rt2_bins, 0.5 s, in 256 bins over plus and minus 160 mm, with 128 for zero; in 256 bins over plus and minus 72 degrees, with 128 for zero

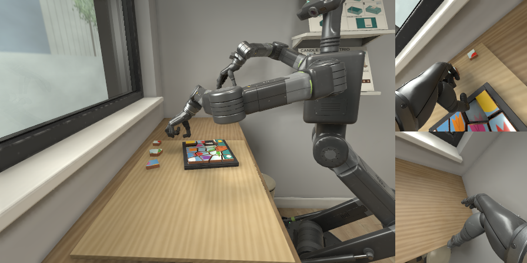R 485 -178 255, 0 -1 -100, 97 -26 0, 96, tips 15 -12 123, 21 106 124, 4 106 125, -13 107 122, -28 104 102. L 576 223 68, -1 1 -100, -92 -38 0, 23, tips 16 -20 107, 17 -73 108, 6 -43 74, -10 -41 64, -22 -39 58. Base. Camera 94 1006 395, 42 -85 -31, -90 -43 -3

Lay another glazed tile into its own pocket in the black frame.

0 128 128 128 128 128 128 0 128 128 128 128 128 128 128 128 128 128 128 128 128 128 128 212 119 115 128 128 122 195 128 128 128 128 128 128 128 128 128 128 128 129 128 128 129 128 128 128
